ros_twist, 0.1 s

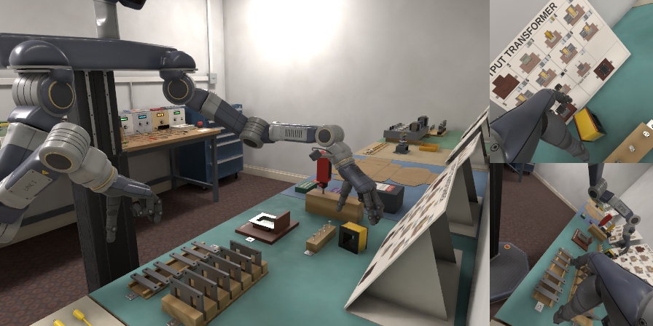R 332 -171 164, 0 4 -100, 0 100 4, 96, tips 15 -9 124, 24 101 126, 6 102 125, -10 40 66, -21 39 59. L 666 316 104, 0 0 -100, -97 22 0, 96, tips 15 9 124, 23 -102 126, 6 -102 125, -10 -40 66, -22 -39 60. Base. Camera 934 -541 479, -59 77 -25, 79 61 -2

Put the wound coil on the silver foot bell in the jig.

right_twist: {linear: {x: 0.000, y: 0.000, z: 0.000}, angular: {x: 0.00, y: 0.00, z: 0.00}}
right_gripper: {position: 0.095}
right_thumb: {thumb_x: 0.000, thumb_y: 0.000, thumb_z: 0.000}
right_index: {index_x: 0.000, index_y: 0.000, index_z: 0.000}
right_middle: {middle_x: 0.000, middle_y: 0.000, middle_z: 0.000}
right_ring: {ring_x: 0.000, ring_y: 0.000, ring_z: 0.000}
right_little: {little_x: 0.000, little_y: 0.000, little_z: 0.000}
left_twist: {linear: {x: -0.001, y: -0.045, z: -0.114}, angular: {x: -0.01, y: -0.04, z: -0.04}}
left_gripper: {position: 0.096}
left_thumb: {thumb_x: 0.000, thumb_y: 0.000, thumb_z: 0.000}
left_index: {index_x: 0.000, index_y: 0.000, index_z: 0.000}
left_middle: {middle_x: 0.000, middle_y: 0.000, middle_z: 0.000}
left_ring: {ring_x: 0.000, ring_y: 0.000, ring_z: 0.000}
left_little: {little_x: 0.000, little_y: 0.000, little_z: 0.000}
cmd_vel: {linear: {x: 0.000, y: 0.000}, angular: {z: 0.00}}
